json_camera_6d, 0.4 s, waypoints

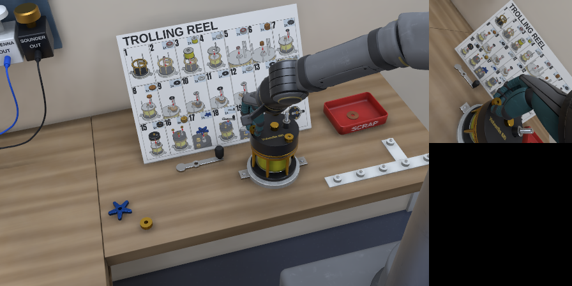R 84 -30 1013, 6 72 69, -39 -62 68, 10, tips 11 28 104, 20 52 105, 5 51 105. Base. Camera 1658, -6 -71 -70
{"arm": {"position": [0.084, -0.030, 1.013], "rotation": [-0.921, 0.308, -0.239, -0.385, -0.622, 0.682], "gripper": 0.010, "thumb": [0.011, 0.028, 0.104], "index": [0.020, 0.052, 0.105], "middle": [0.005, 0.051, 0.105]}, "base": [0.000, 0.000, 0.000]}

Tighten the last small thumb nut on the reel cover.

{"arm": {"position": [0.083, -0.032, 1.013], "rotation": [-0.847, -0.339, 0.410, 0.529, -0.619, 0.580], "gripper": 0.000, "thumb": [0.014, 0.042, 0.100], "index": [0.019, 0.047, 0.103], "middle": [0.005, 0.045, 0.103]}, "base": [0.000, 0.000, 0.000]}
